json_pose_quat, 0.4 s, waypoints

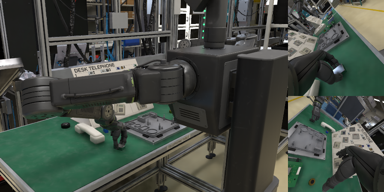R 479 -324 172, -1 0 -100, 50 87 0, 81, tips 13 -10 103, 18 89 104, 3 90 105, -11 90 102, -24 88 86. L 366 115 16, 0 0 -100, -28 96 0, 19, tips 13 -23 104, 20 -54 105, 6 -55 105, -8 -34 54, -18 -33 49. Base. Camera -361 742 506, 66 -69 -29, -72 -69 0
{"right": {"position": [0.479, -0.324, 0.172], "rotation": [0.003, -0.258, -0.966, 0.002], "gripper": 0.081, "thumb": [0.013, -0.010, 0.103], "index": [0.018, 0.089, 0.104], "middle": [0.003, 0.090, 0.105], "ring": [-0.011, 0.090, 0.102], "little": [-0.024, 0.088, 0.086]}, "left": {"position": [0.366, 0.115, 0.016], "rotation": [0.000, -0.141, 0.990, 0.000], "gripper": 0.019, "thumb": [0.013, -0.023, 0.104], "index": [0.020, -0.054, 0.105], "middle": [0.006, -0.055, 0.105], "ring": [-0.008, -0.034, 0.054], "little": [-0.018, -0.033, 0.049]}, "base": [0.000, 0.000, 0.000]}

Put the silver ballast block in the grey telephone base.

{"right": {"middle": [0.003, 0.089, 0.105]}, "left": {"position": [0.365, 0.115, 0.030], "gripper": 0.004, "thumb": [0.015, -0.040, 0.099], "index": [0.019, -0.045, 0.102], "middle": [0.005, -0.047, 0.102], "ring": [-0.008, -0.034, 0.051], "little": [-0.018, -0.033, 0.045]}}
